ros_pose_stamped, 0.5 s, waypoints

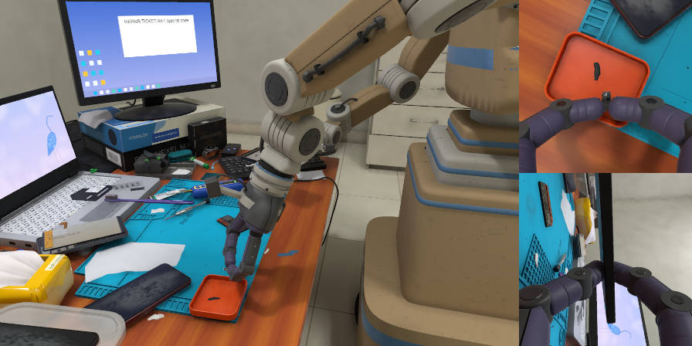R 488 82 99, 42 91 3, 7 -7 100, 0, tips 0 -7 145, 0 8 146. L 471 473 48, 35 19 -91, 48 -88 0, 2, tips 0 10 130, 0 -9 131. Camera 297 945 421, 24 -89 -39, -97 -26 0
right_pose: {position: {x: 0.4879, y: 0.0816, z: 0.0994}, orientation: {x: 0.181, y: 0.671, z: 0.708, w: 0.122}}
right_gripper: {position: 0.0000}
right_thumb: {thumb_x: 0.0000, thumb_y: -0.0067, thumb_z: 0.1451}
right_index: {index_x: 0.0000, index_y: 0.0075, index_z: 0.1456}
left_pose: {position: {x: 0.4706, y: 0.4728, z: 0.0476}, orientation: {x: -0.947, y: -0.244, z: -0.200, w: 0.051}}
left_gripper: {position: 0.0025}
left_thumb: {thumb_x: 0.0000, thumb_y: 0.0104, thumb_z: 0.1298}
left_index: {index_x: 0.0000, index_y: -0.0087, index_z: 0.1307}

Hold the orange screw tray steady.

right_pose: {position: {x: 0.4881, y: 0.0817, z: 0.0995}, orientation: {x: 0.181, y: 0.670, z: 0.709, w: 0.122}}
right_gripper: {position: 0.0005}
right_thumb: {thumb_x: 0.0000, thumb_y: 0.0183, thumb_z: 0.1300}
right_index: {index_x: 0.0000, index_y: -0.0294, index_z: 0.1196}
left_pose: {position: {x: 0.4697, y: 0.4835, z: 0.0437}, orientation: {x: -0.950, y: -0.227, z: -0.209, w: 0.051}}
left_gripper: {position: 0.0000}
left_thumb: {thumb_x: 0.0000, thumb_y: 0.0068, thumb_z: 0.1278}
left_index: {index_x: 0.0000, index_y: -0.0040, index_z: 0.1283}
